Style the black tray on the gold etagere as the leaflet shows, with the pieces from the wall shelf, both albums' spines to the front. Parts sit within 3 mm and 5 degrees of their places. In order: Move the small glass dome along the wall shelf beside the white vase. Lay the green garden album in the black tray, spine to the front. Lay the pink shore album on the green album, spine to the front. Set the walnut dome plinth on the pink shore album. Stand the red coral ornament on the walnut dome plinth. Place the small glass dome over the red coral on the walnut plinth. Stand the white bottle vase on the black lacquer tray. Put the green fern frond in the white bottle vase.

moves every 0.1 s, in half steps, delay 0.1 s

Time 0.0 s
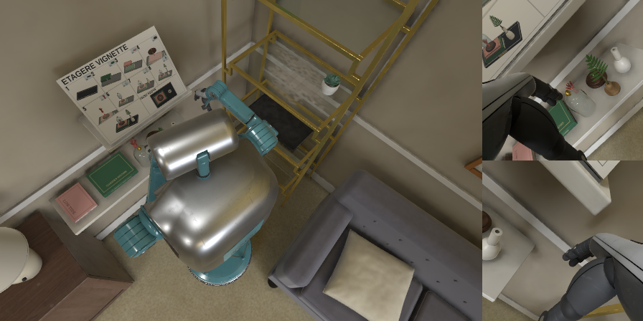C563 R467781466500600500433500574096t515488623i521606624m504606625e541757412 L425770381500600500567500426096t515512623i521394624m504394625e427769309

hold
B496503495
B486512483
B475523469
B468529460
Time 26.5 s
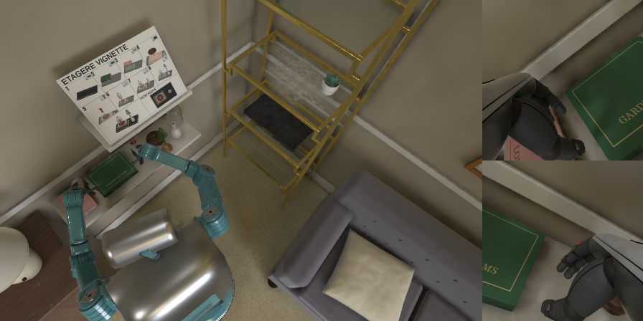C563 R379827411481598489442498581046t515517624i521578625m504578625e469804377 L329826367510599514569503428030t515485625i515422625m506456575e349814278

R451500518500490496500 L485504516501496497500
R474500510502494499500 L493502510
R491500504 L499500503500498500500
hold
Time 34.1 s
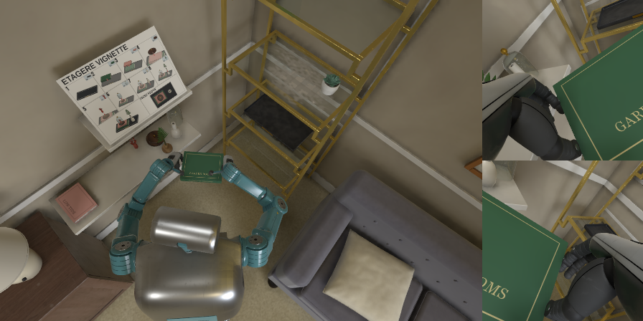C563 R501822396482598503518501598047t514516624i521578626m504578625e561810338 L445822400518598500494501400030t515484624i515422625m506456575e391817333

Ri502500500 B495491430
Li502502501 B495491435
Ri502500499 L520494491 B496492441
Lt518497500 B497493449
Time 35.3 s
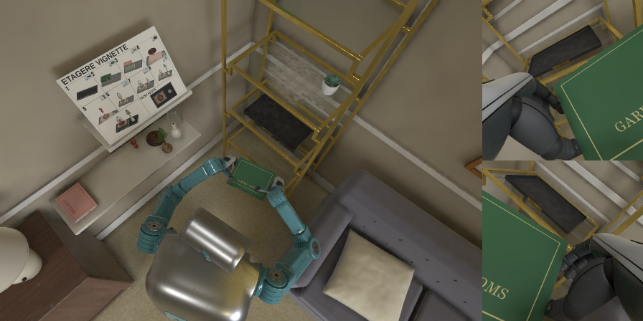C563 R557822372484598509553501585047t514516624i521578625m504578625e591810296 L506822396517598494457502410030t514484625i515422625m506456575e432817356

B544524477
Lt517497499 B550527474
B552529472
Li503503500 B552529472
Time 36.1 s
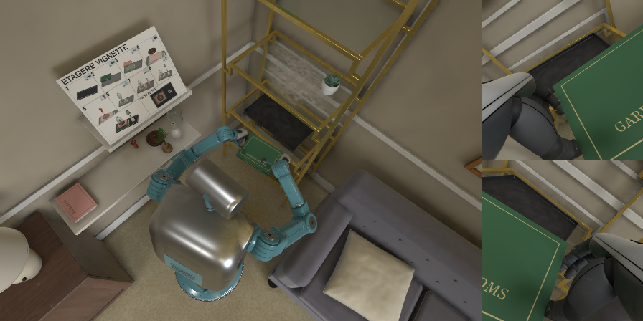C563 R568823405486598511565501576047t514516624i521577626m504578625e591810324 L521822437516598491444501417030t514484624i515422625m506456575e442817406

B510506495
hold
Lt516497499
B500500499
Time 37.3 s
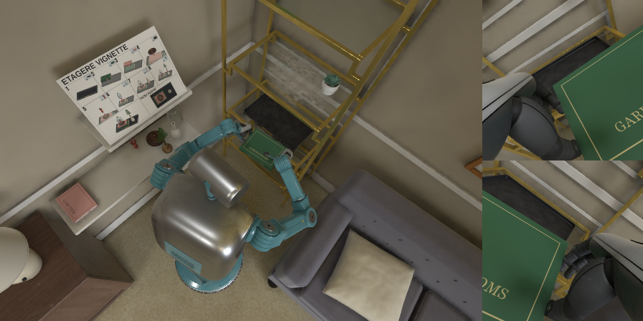C563 R571822411486598511567501574047t514516624i521578625m504578625e591810330 L525822444516598491442502419030t514484624i515422625m506456575e445817416

B506503497
B506504497
B507504496
B507504496
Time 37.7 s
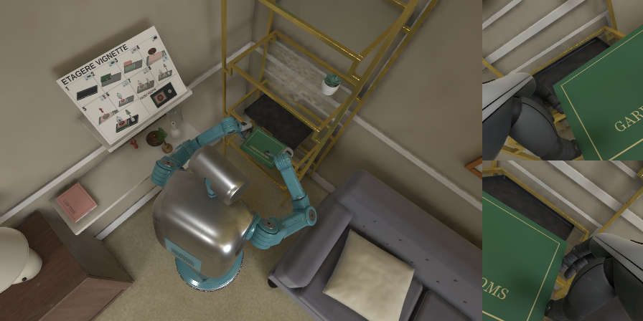C563 R572822413486598512568501573047t514516624i521578626m504578625e591810332 L527822446516598490441502419030t514484624i515422625m506456575e446817420

Lt515497500 B507504496
B507504496
Rt515498499 B508505496
Li502503500 B508505496
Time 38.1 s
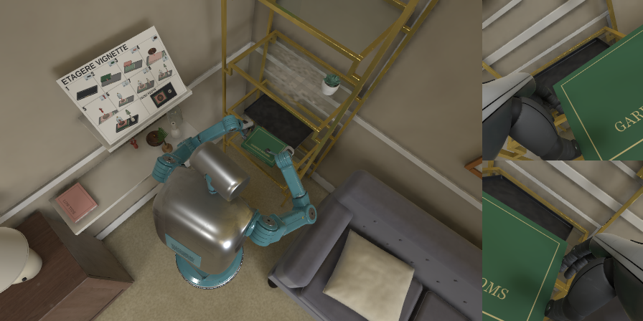C563 R573822416487598512569501572047t514516625i521578626m504578625e592810334 L528822449516598490440501420030t514484624i515422625m506456575e447817424

B508505496
B509505496
Rt515499500i502500499 Li503503500 B509505495
B509505495
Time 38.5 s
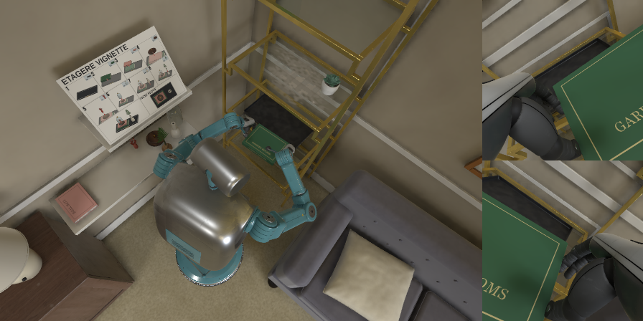C563 R574822419487598512570500571047t514516624i521577626m504578625e592810337 L530822453515598490439501421030t514484624i515422625m506456575e449817428

B509505495
B509505495
Lt515496499 B509506495
B509506495
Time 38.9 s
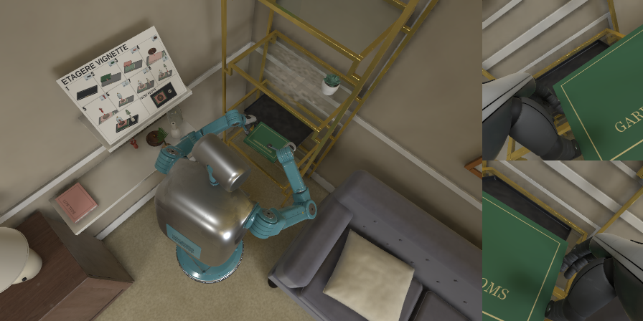C563 R576822422487598512571501570047t513516624i521578625m504578625e592810340 L532822457515598490438501422030t514484624i515423625m506456575e451817433

Rt516499501i503499501 B510505495
B510505495
B509506495
Rt516498500i503499500 B509506495
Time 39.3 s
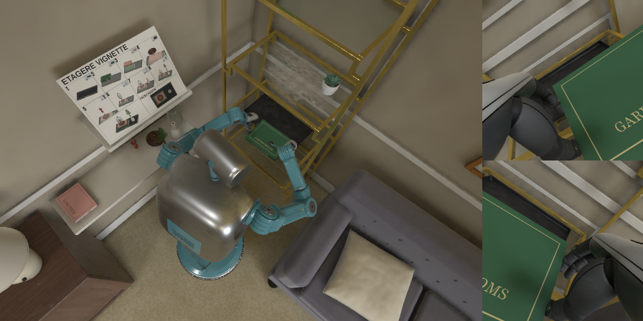C563 R578822425487598513572501569046t514517625i521578625m504578625e593810343 L535822461515598489437502423030t514484624i515422625m506456575e453817438

B509505496
B509505496
Ri503499500 B509505495
Lt514496500 B508505495
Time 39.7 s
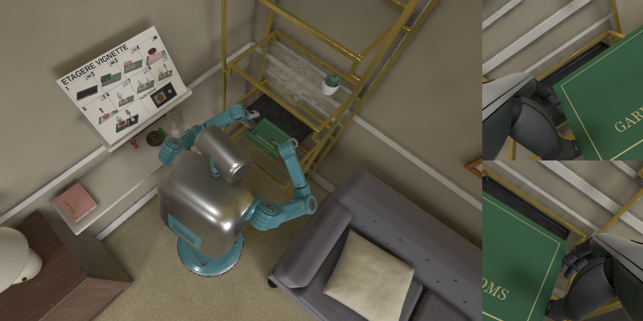C563 R579822428487598513573501568046t514516625i521578625m504578625e593810346 L537822464515598489435502424030t514484624i515422625m506456575e454817443

B508505496
B508505496
Rt515498499 B508504496
B507504496
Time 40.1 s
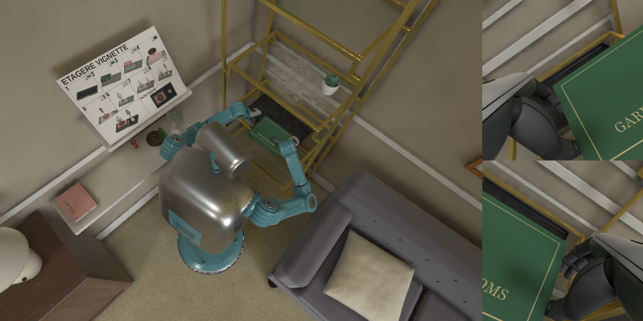C563 R581822431487598513574501567046t514516625i521578625m504578625e594810349 L539822468515598489434502425030t514484625i515422625m506456575e456817448

B507504496
B507504496
Li503502500 B506504497
B506503497
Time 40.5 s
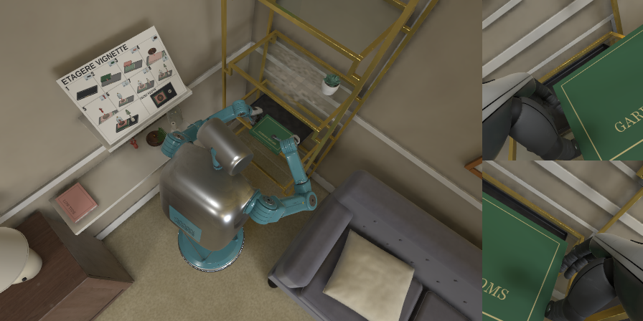C563 R582822433488598513575500566047t514516624i521577625m504578625e594810351 L541822471515598489434501425030t514484625i515422625m506456575e458817452

B505503497
Rt516499500 Li503503500 B505503497
Ri504499500 B504503498
B504502498
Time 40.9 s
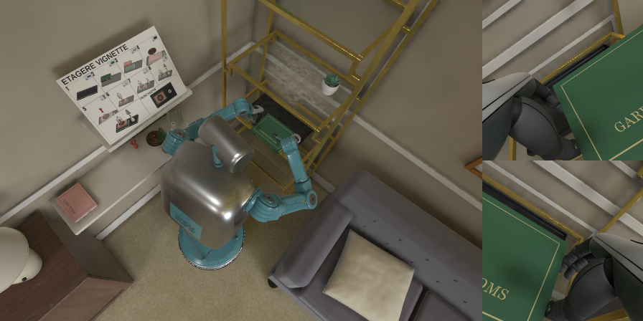C563 R584822435488598513576500565047t514516624i521577625m504578625e595810352 L542822473514598488433501426029t514484625i515422625m506456575e459817455

Lt514497499 B504502498
B503502498
Ri503499500 B502502499
B502501499
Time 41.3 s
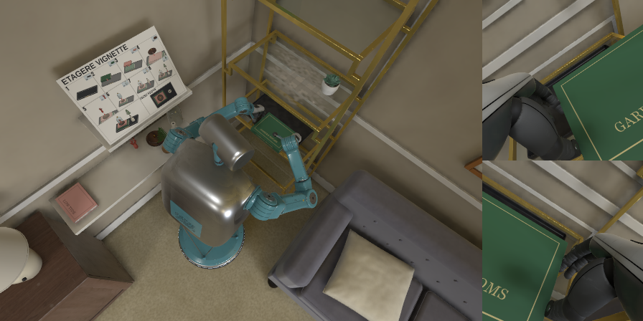C563 R584822436488598513576501565047t514516624i521578625m504578625e595810354 L543822474514598488432501426030t514484624i515422625m506456575e460817457

hold
hold
hold
B501501499
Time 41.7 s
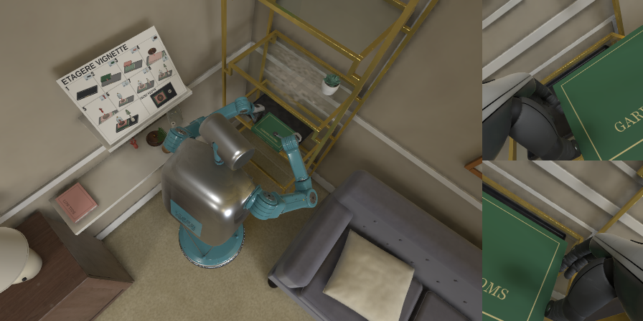C563 R585822437488598513576501565047t514516624i521578625m504578625e595810354 L544822475514598489432501426030t514484624i515422625m506456575e460817457

B503502499
B505503498
Rt516499501 Lt514497500 B506503497
B506504496
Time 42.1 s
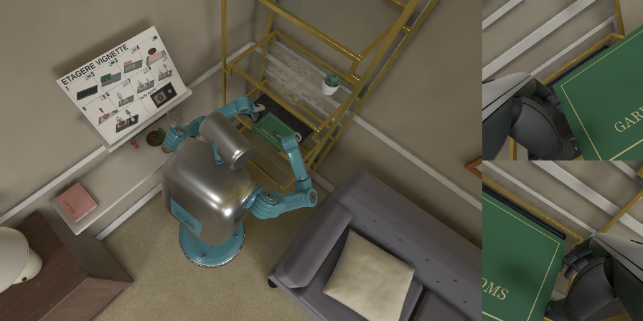C563 R585822438488598513577501564047t514516624i521578625m504578625e595810355 L544822476514598489432501427030t514484624i515422625m506456575e461817459

B507504496
Li503503501 B508505496
Ri502499500 B509505496
Rt515498499 B508505496
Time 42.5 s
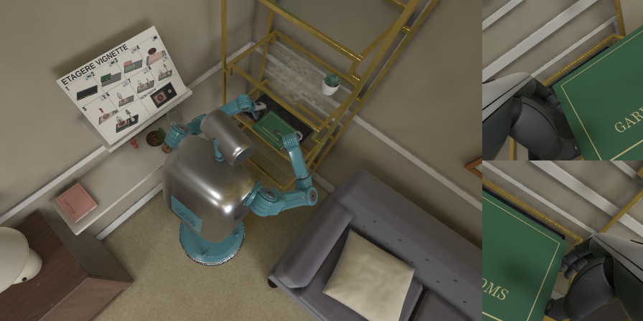C563 R587822440488598513577501563046t514517625i521578625m504578625e596810357 L546822479514598489431502427030t514484624i515422625m506456575e463817462

B508504496
B507504496
Li504504500 B506504497
Ri503499500 Li504504499 B504503497
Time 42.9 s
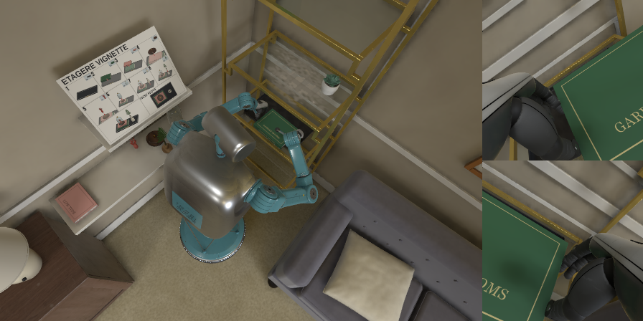C563 R588822442488598514578501563047t514516624i521578625m504578625e596810360 L548822482514598488430502428030t514484624i515422626m506456575e465817466

B503502498
hold
hold
Li503503500
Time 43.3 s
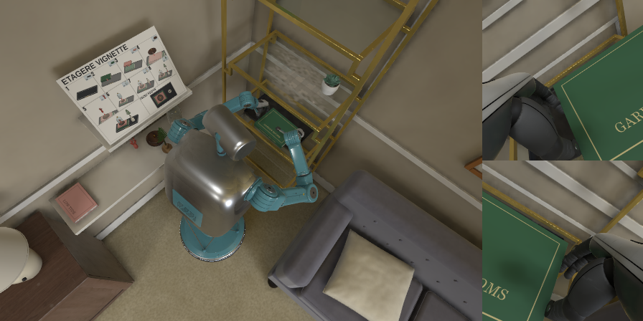C563 R589822444488598514578501562047t514516624i521577625m504578625e596810361 L549822483514598488430501429030t514484624i515423625m506456575e465817468

hold
hold
R479502525 L506504495
R473512541503496503500 L501512511
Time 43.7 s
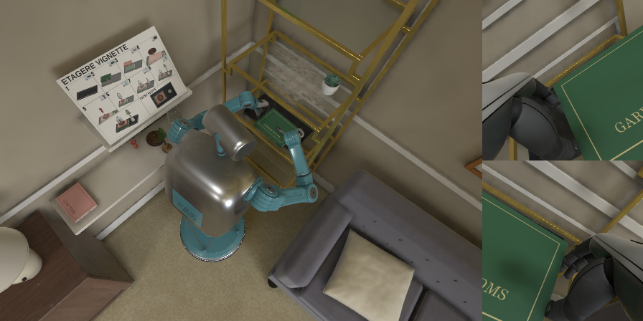C563 R589822444488598514578501562047t514516624i521577625m504578625e596810360 L549822483514598488430501429030t514484624i515422625m506456575e465817468

R466520560i503500500 L495522528498502496500
R462526570503496503500 L491530537
R462530575 L490534544498500496500
R463530578505496502500t516500500 L492532545
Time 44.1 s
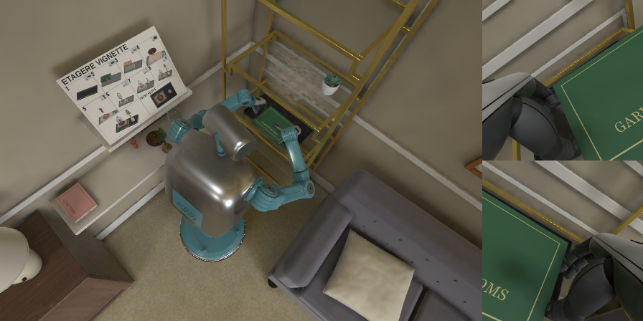C563 R586828452488598513578501563047t514516624i521577625m504578625e593811367 L546827491514598488430501428030t514484624i515422625m506456575e460818469

R467530577505496502500 L497532546
R471528575505496502500 L501532546t513497499
R473526576 L504530547
R473526576 L506528546
